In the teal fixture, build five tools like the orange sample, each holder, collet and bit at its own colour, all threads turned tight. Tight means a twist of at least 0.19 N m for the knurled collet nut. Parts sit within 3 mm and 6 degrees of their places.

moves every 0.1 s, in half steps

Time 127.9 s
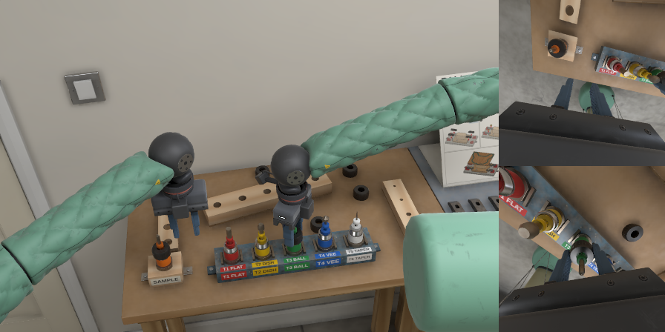C539 R514742478500600501553499585040e634648483 L455719463500600500599500512033e378670363

R502498500500606500500e490500502
R502498500500606502500
R502498500502604502500e490492500
R502498500502604500500
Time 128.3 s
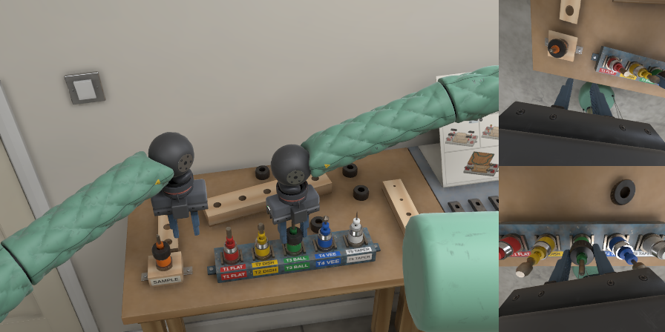C539 R514742478500600500597500525040e634646483 L455719463500600500599500512033e378670363

R502498500502604500500e486494500
R502498500502604500500
R502498500502590500500e486494500
R502498500502574500500
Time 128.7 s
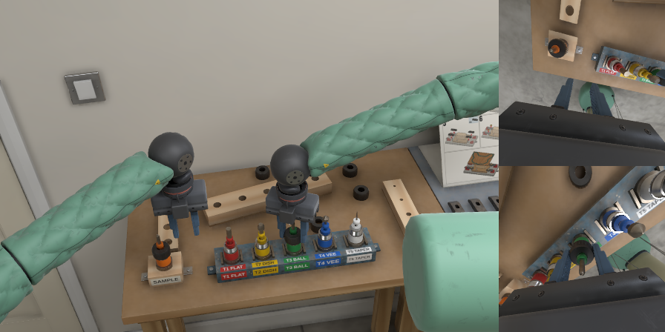C539 R514742478501600500590499457040e632643483 L455719463500600500599500512033e378670363

R502498500502558500500
R502498500500546502500e488498500
R502498498500534502500
R502498498500524500500
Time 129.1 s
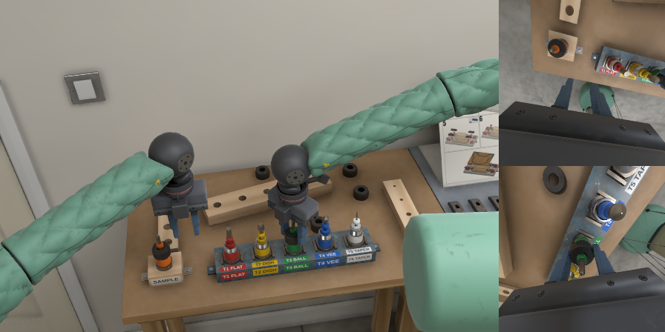C539 R514742478500600500571500429040e632641482 L455719463500600500599500512033e378670363

R502498498500514500500
hold
hold
R502498500500502500518 L508500513
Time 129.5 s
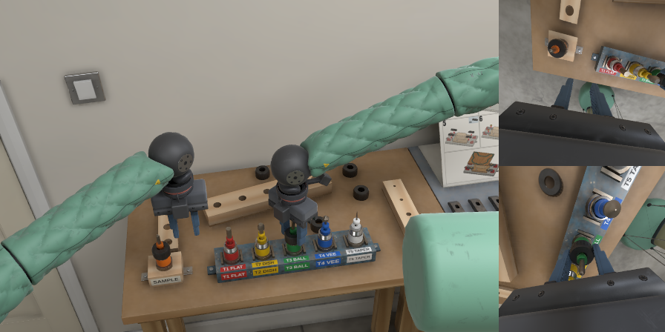C539 R514742478500600500567500426040e632641482 L455719463500600500599500512033e378670363

R502496500 L515506530
L528514558
L539520579
L546524596
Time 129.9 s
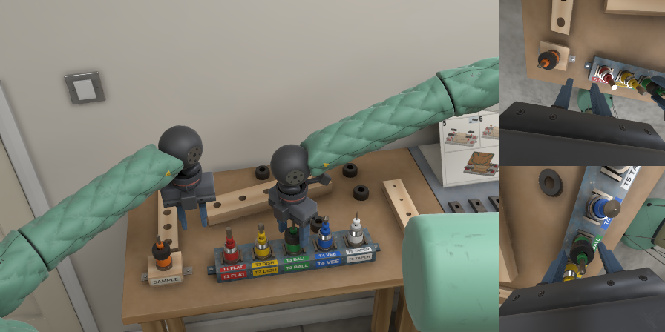C539 R514741478500600500566500425058e632641482 L460722474500600500599500512033e383672374

R504496497 L547524600500500500525
R501484496 L547524600
R501466496 L547526602
R502438498 L547526602
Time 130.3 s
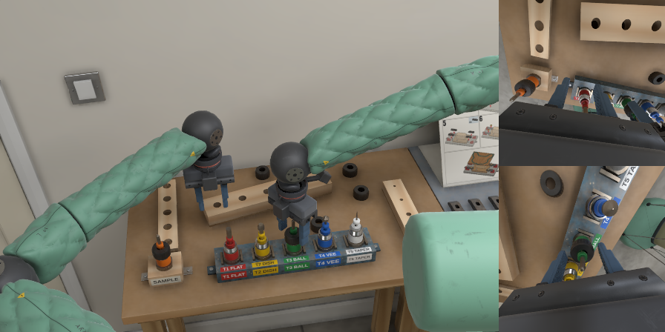C539 R514739478500600500566500425058e632639482 L469728495500600499599500512056e394675393

R504416497500498500500 L547526602
R507402503500488500500 L548526604
R512404508500478500500e518470489 L546526604
R526418524500470500500 L548528604
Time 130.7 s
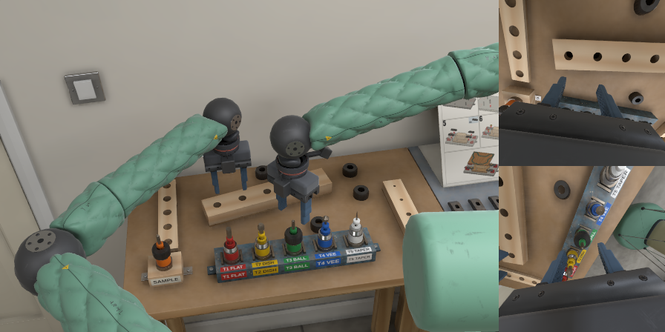C539 R515721479500600500572500430058e636632479 L478734516500600499599500512058e409678410

R539434540500466500500 L547528602
R554456554500464500500 L545530600
R559472563500462500500 L545530602
R564488566500462500500e548524496 L543534600
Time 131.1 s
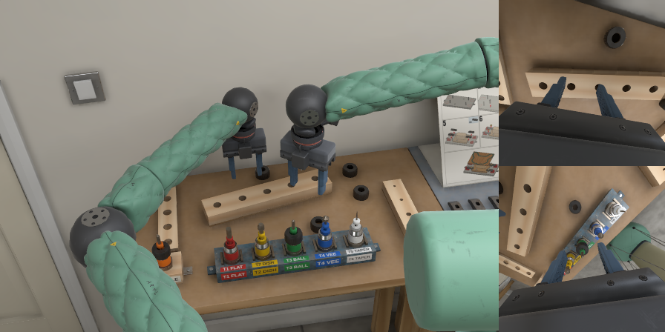C539 R524711489500600500587500451058e648632477 L487741538500600499599500512058e429681425

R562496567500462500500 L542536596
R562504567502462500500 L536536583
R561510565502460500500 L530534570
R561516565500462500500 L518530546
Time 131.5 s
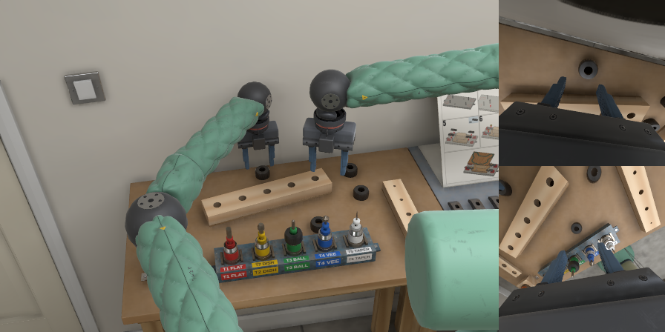C539 R537712504500600500597500477058e659637475 L495749556500600499599500512058e450685437

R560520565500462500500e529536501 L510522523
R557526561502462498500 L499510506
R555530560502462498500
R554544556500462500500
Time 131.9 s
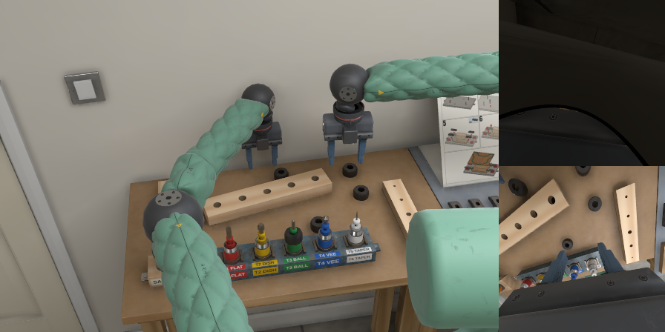C539 R550718517500600500600500504058e667642474 L497752559500600500599500512058e455686439

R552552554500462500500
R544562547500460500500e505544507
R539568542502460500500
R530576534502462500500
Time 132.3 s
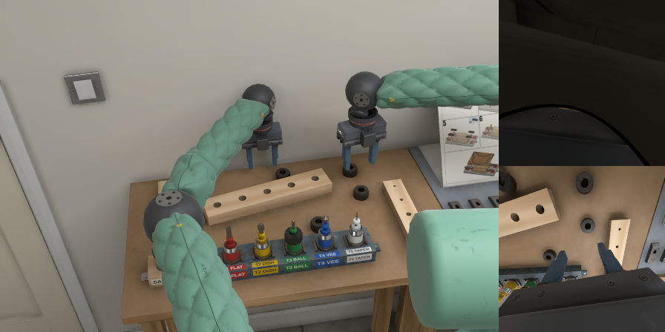C539 R560731528500600500595500531058e672651474 L497752559500600500599500512058e455686439

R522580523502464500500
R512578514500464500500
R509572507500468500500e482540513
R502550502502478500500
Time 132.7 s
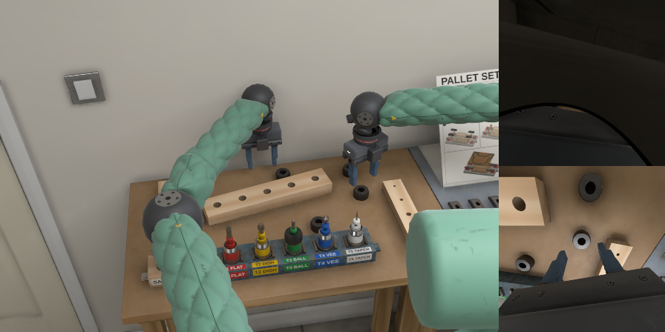C539 R563748532500600500584500554058e672659475 L497752559500600500599500512058e455686439

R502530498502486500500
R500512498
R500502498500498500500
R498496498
